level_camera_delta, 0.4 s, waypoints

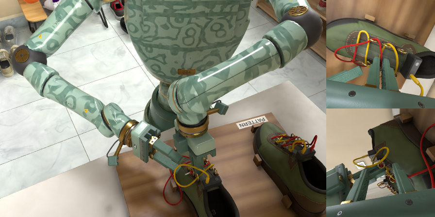R 35 722 457, 81 7 -58, -2 100 9, 46. L 86 717 442, 13 97 -21, 39 -25 -89, 6. Base. Camera 862, 0 75 66, 100 -1 0

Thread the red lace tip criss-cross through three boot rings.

R507502483502500502468 L500500500500500500494
